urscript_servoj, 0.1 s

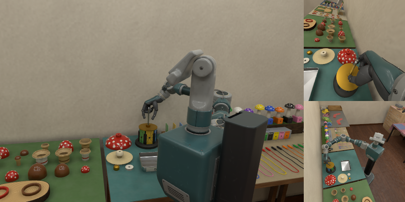R joints 105 64 -103 71 130 -66 -23, 592 -323 170, -18 33 -93, 87 50 0, 21, tips 15 22 124, 15 72 125, 6 43 74, -10 40 66, -21 39 60. Torso joints 593. Base. Camera -314 581 653, 67 -68 -29, -70 -71 5
servoj([1.8354, 1.1157, -1.8045, 1.2371, 2.2768, -1.1562, -0.4028])
rq_move(199)
set_thumb([0.015, 0.022, 0.124])
set_index([0.015, 0.072, 0.125])
set_middle([0.006, 0.043, 0.074])
set_ring([-0.010, 0.040, 0.066])
set_little([-0.021, 0.039, 0.060])
set_torso([0.593])
set_base([0.000, 0.000, 0.0000])

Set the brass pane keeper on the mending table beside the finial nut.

servoj([1.7728, 1.1258, -1.7968, 1.2499, 2.2780, -1.1064, -0.4352])
rq_move(218)
set_thumb([0.015, 0.028, 0.124])
set_index([0.015, 0.067, 0.125])
set_middle([0.006, 0.043, 0.075])
set_ring([-0.010, 0.040, 0.067])
